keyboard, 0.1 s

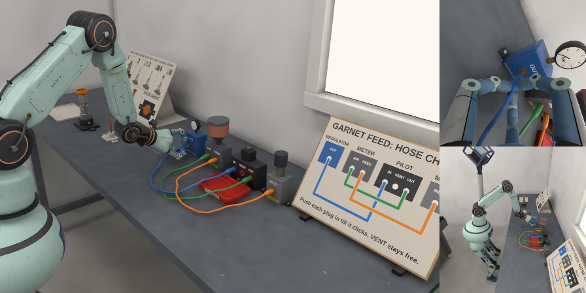R -134 646 1389, 66 53 54, 75 -43 -50, 10, tips 0 -11 132, 16 9 132, -8 4 133. Base. Camera 1533, 0 42 91, 100 0 0

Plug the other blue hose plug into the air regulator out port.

> d2 w1 z4 thumb 0 3 -3 index -2 -2 -4 middle 2 -1 -5
